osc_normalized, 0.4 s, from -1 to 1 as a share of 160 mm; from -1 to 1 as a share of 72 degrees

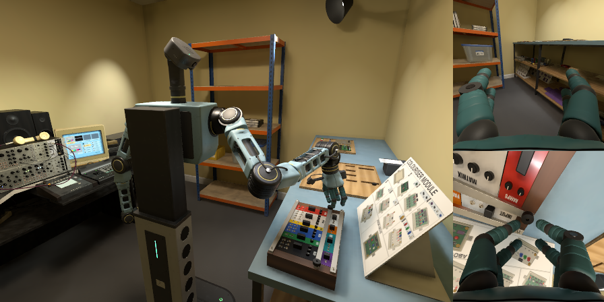R 194 -626 942, 11 -23 -97, 91 41 0, 23, tips 18 -20 131, 19 19 131, -19 19 131, -19 -19 131. L 205 260 733, 83 -54 10, -55 -83 4, 112, tips 19 66 131, 19 -66 131, -19 -66 131, -19 66 131. Base. Camera -730 -601 1401, 86 42 -28, 44 -90 -2

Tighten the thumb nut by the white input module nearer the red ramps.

[0.039, 0.072, -0.004, 0.002, 0.001, 0.656, 0.59, 0.000, 0.000, 0.000, 0.000, 0.000, 0.000, 0.000, 0.000, 0.000, 0.000, 0.000, 0.000, 0.000, 0.000, 0.000, 0.000, 0.000, 0.000, -1.00, 0.000, 0.000, 0.000, 0.000, 0.000, 0.000, 0.000, 0.000, 0.000, 0.000, 0.000, 0.000, 0.000, 0.000, 0.000]
